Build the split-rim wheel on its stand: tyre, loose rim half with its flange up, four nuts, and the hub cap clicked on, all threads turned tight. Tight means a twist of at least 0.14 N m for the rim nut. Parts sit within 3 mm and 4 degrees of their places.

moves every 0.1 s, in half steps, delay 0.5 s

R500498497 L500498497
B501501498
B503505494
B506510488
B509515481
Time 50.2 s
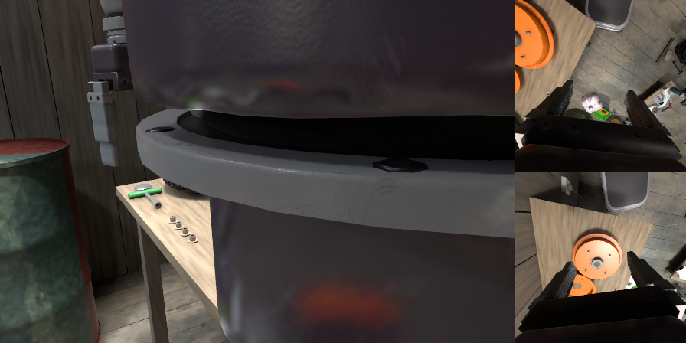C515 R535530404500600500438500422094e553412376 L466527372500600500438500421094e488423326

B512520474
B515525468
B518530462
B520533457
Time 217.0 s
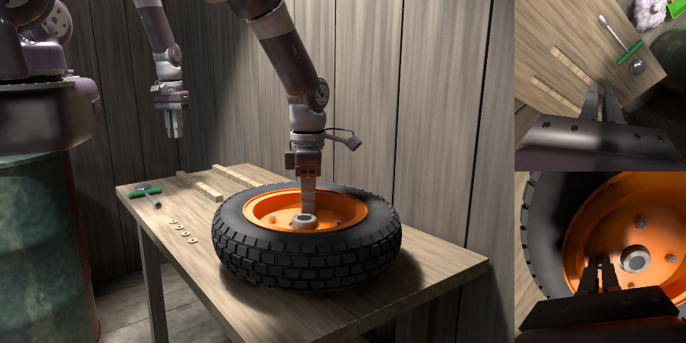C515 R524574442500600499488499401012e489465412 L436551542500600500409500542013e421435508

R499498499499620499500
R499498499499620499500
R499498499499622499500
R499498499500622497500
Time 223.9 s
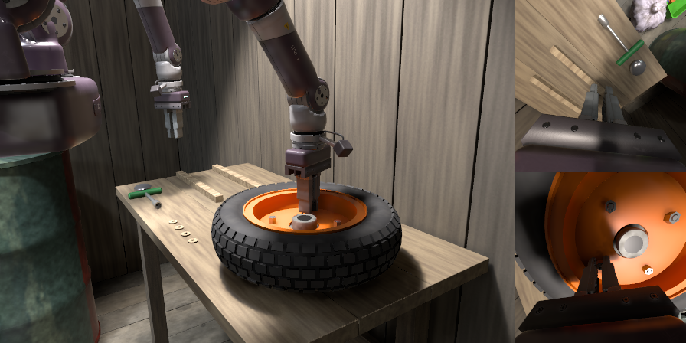C515 R524574442499600499420499440012e489466412 L437551542500600500409500542013e421434509

R499498499500618497500
R499498499499620499500
R499498499500620500500
R499498499501618499500
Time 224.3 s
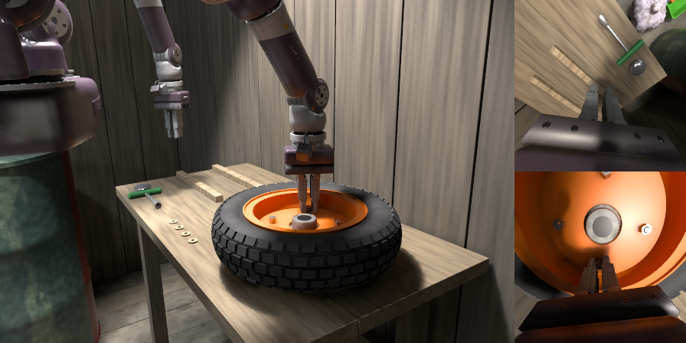C515 R524574442499600499403500524012e489466412 L437551542500600500409500542013e421434509

R499498499500618497500
R499498499500618497500
R497498500500620497500
R497498500500622497500
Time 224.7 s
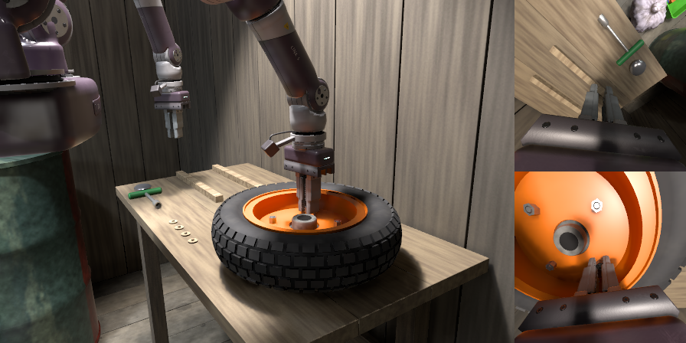C515 R524574442499600499457501590012e489466412 L437551542500600500409500542013e421434509

R497498500500620500500
R497498500500618500500
R497498500500618497500
R499498499500620497500
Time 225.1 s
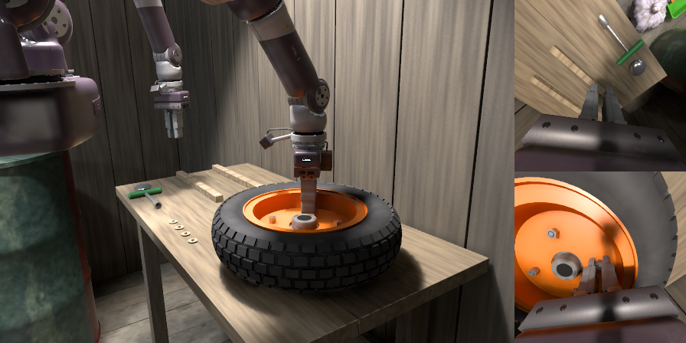C515 R524574442500600499542501591012e489466412 L437551542500600500409500542013e421434509

R499498499500612497500
R499498499501578499500
R499498499500538500510
R499498499500514500508
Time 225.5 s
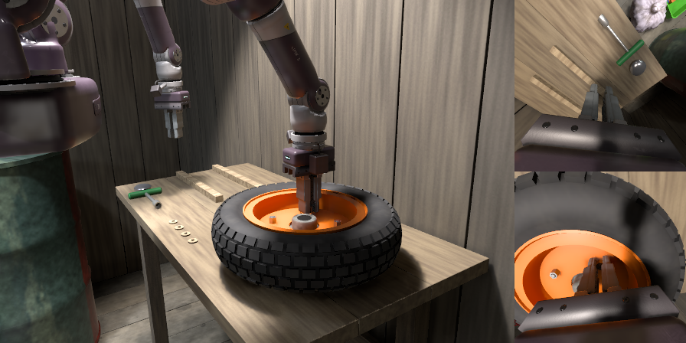C515 R524574442499600499594501535012e489466412 L437551542500600500409500542013e421434509

hold
hold
R499498499500492500500
R499498499500452500500
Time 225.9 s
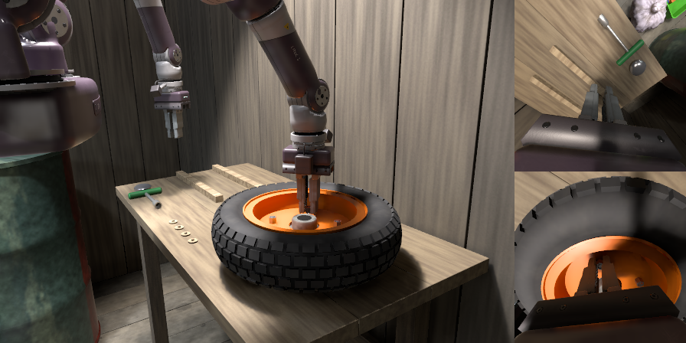C515 R524574442499600499591500458012e489466412 L437551542500600500409500542013e421434509

R499498499501408501500
R499498496501386501500
R499498496501382501500
R499498499501382501500
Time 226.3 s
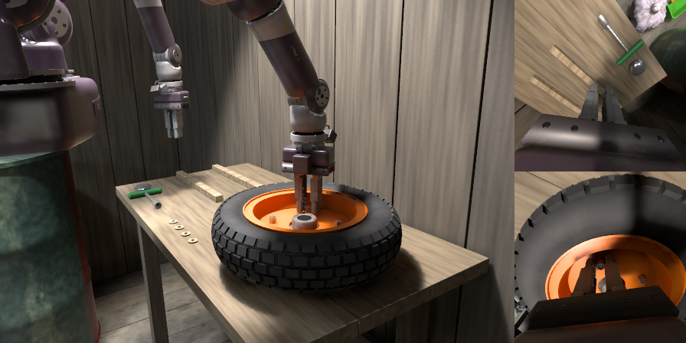C515 R524574442499600499590500455020e489466412 L436551542500600500409500542013e421434509

R499500499501382501500
R497500497501382501500
R499498496501382501500
R500498497500382500500
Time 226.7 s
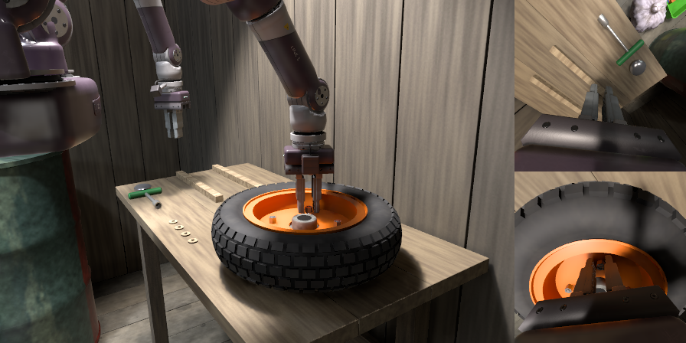C515 R524574442499600499598501520020e489466412 L437551542500600500409500542013e421434509

R499498499500382500500
R499498499500382503500
R500498497500382503500
R499498496501382501500
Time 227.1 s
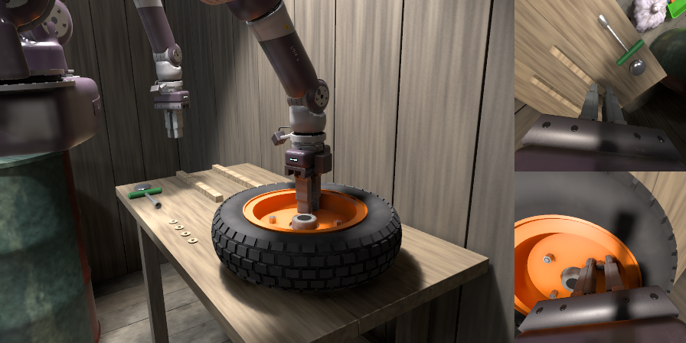C515 R524574442499600500557501582020e489466412 L437551542500600500409500542013e421434509

R497498497501382501500
R499498499500382500500
R499498499500382500500
R499498499501382501500
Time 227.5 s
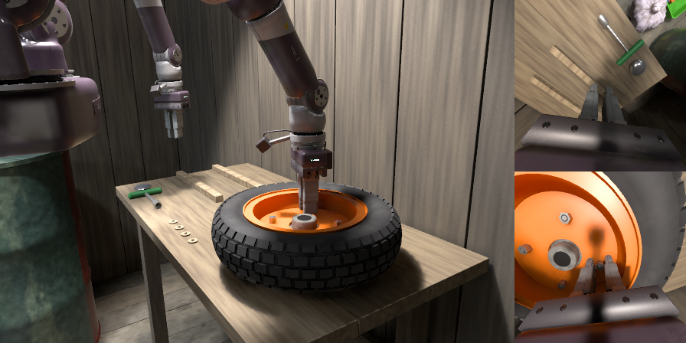C515 R524574442500600499473500596020e489466412 L437551542500600500409500542013e421434509

R500498497501382501500
R499498496501382501500
R497498497500384500500
R499498499500382500500
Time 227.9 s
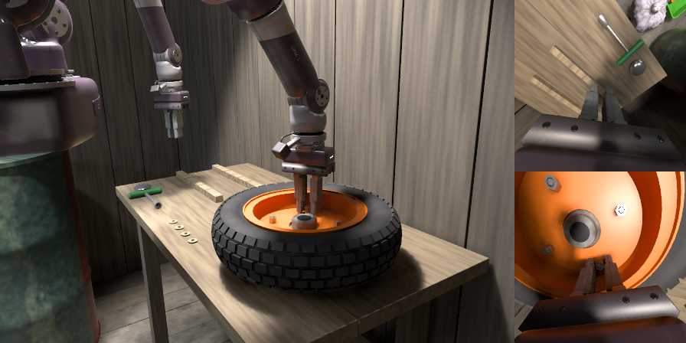C515 R524574442500600499405500531020e489466412 L437551542500600500409500542013e421434509

R499498499501382501500
R500498497501382501500
R500498497500390500500
R499498499500430500500
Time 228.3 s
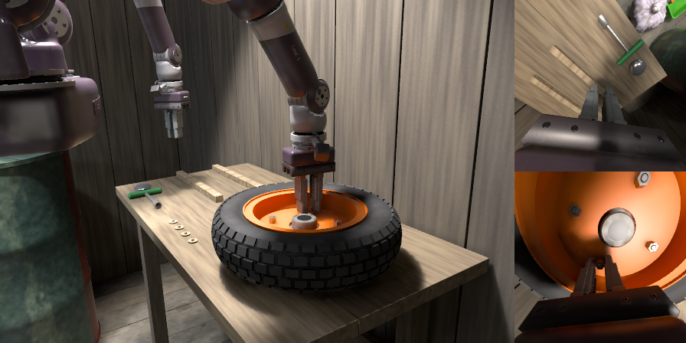C515 R524574442499600500410499457020e489466412 L437551542500600500409500542013e421434509

R499498499
hold
hold
R500498497500500500487
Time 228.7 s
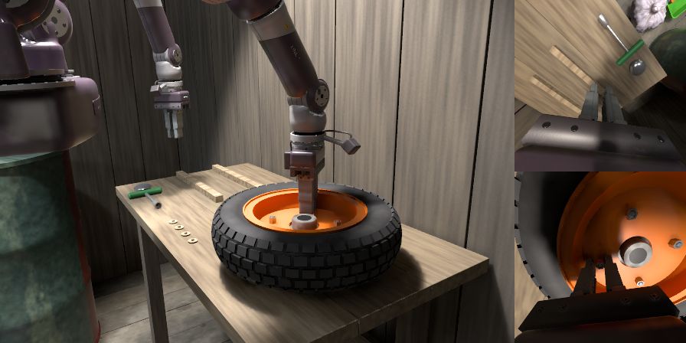C515 R524574442499600499485499401020e489466412 L437551542500600500409500542013e421434509

hold
R499498499
hold
R499498499501526499495
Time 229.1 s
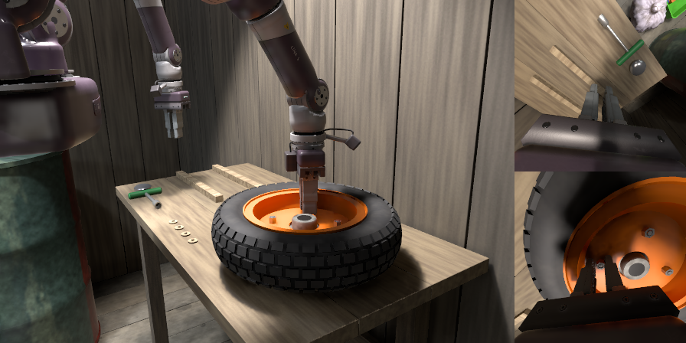C515 R524574442500600499505499400020e489466412 L437551542500600500409500542013e421434509

R499498499501574499500
R499498499500606500500
R499498499499616499500
R499498499499620499500
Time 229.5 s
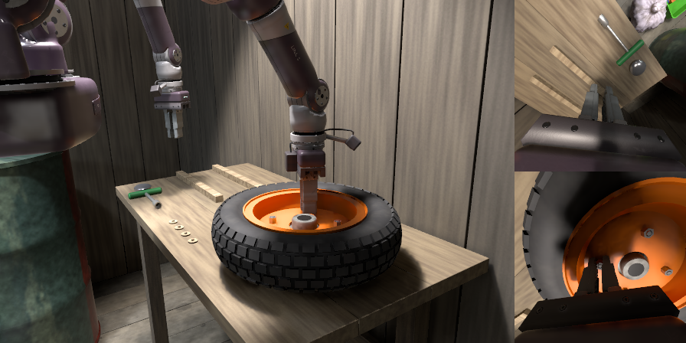C515 R524574442499600499506499400012e489466412 L437551542500600500409500542013e421434509

R499498499499620499500
R499498499499618499500
R499498499499618499500
R499498499500620497500
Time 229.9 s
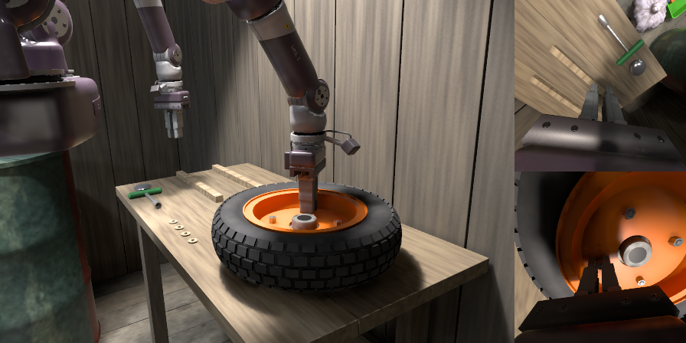C515 R524574442499600500442499419012e489466412 L437551542500600500409500542013e421434509

R499498499500618497500
R499498499501618499500
R497498497501620499500
R497498497501620499500
